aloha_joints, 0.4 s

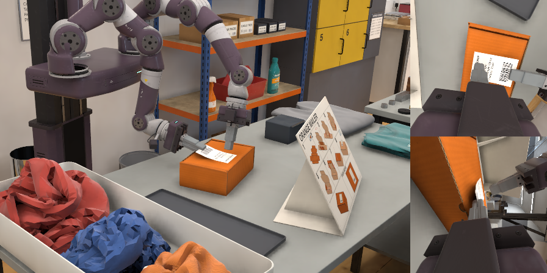R joints -44 52 69 69 41 -83 -83, 443 -24 98, 97 2 -26, 26 0 97, 0. L joints -16 55 29 54 30 41 -96, 541 -24 124, 0 -34 -94, -100 -1 1, 0. Torso joints 818. Base. Camera 1139 -1485 731, -40 85 -34, 90 43 3
[-0.280, 0.962, 0.509, 0.937, 0.527, 0.708, -1.676, 0.00, -0.767, 0.906, 1.200, 1.211, 0.724, -1.445, -1.448, 0.00, 0.818, 0.000, 0.000, 0.000]

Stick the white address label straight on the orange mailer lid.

[-0.299, 1.045, 0.492, 0.881, 0.527, 0.692, -1.664, 0.00, -0.766, 0.905, 1.201, 1.212, 0.723, -1.444, -1.448, 0.00, 0.818, 0.000, 0.000, 0.000]
